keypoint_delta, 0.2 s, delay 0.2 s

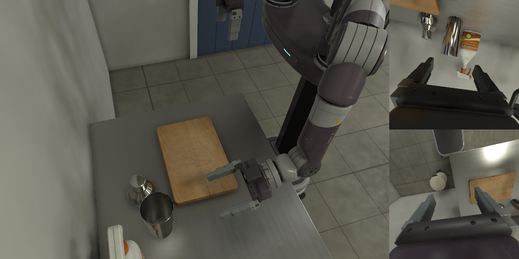R 102 502 799, 0 100 0, 27 0 -96, 94. L 61 661 316, -92 31 -25, 27 1 -96, 94. Camera 823, 0 79 62, 100 0 0

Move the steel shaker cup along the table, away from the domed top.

R499501501499500499499500499 L409532502511502489498501485
